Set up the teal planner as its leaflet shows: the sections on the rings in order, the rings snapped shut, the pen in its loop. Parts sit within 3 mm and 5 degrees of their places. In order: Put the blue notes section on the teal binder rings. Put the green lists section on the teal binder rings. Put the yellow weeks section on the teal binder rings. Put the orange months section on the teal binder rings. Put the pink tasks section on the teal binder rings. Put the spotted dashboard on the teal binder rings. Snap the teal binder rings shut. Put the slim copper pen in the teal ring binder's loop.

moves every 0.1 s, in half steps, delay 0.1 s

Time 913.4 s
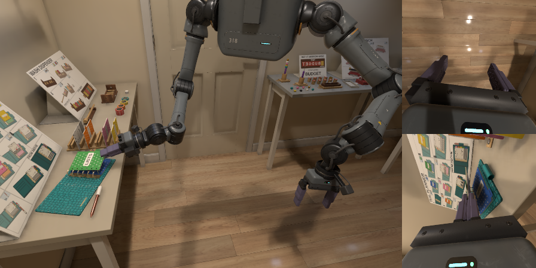C534 R404635413408523469513594531002e476606507 L594659377489599489401489500094e661574426

R500510500503500500500
hold
hold
R500500500500500500514
hold
hold
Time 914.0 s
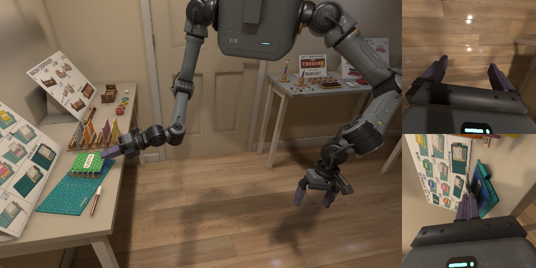C534 R404637413408523469513594532002e477606506 L594659377489599489401489500094e661574426

hold
R501500501
R510498504
R521496507
R533494509
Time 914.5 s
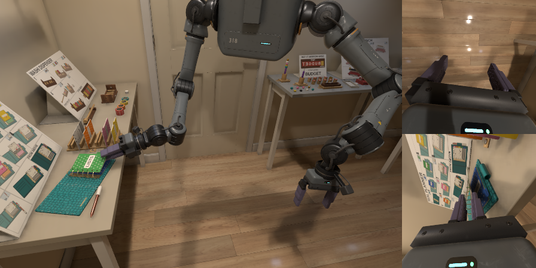C534 R405637414408523469513594532016e477607507 L594659377489599489401489500094e661574426

R537492513501498501500
R536488515506490508500
R530484518512480514500
R520482522515474517500
R515480522515472519500
